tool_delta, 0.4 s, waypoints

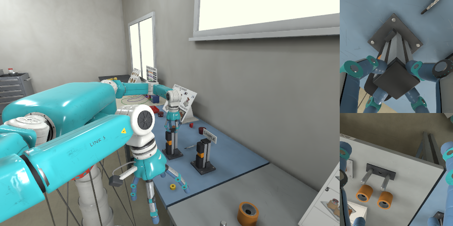R -28 361 336, 24 97 -5, 8 3 100, 126, tips 0 -73 123, 72 0 123, 0 72 123, -72 0 123. L 19 478 921, -1 100 0, 90 1 43, 34, tips 0 24 122, 24 0 122, 0 -23 121, -23 0 122. Base. Camera 1450, 0 37 93, 100 0 0

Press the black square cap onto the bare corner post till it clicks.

R498501501500500500500 L500500501502501501485t500480489i471502483m500527487r528500484 B500500500
